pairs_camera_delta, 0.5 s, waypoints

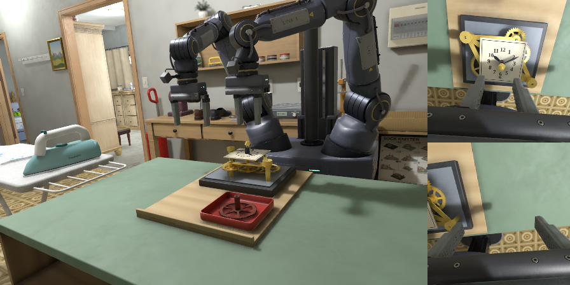R -70 -65 942, 9 97 22, -82 -6 57, 110. L 97 -62 818, 8 97 22, -84 -6 54, 43. Base. Camera 311, -8 -97 -22

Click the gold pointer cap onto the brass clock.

R: position x=+1 y=+0 z=+0 | L: position x=+75 y=-63 z=+11 rotation rx=-0.1 ry=+0.0 rz=+0.1 grip=+61 | base forward=+0 left=+0 turn_left=+0.0
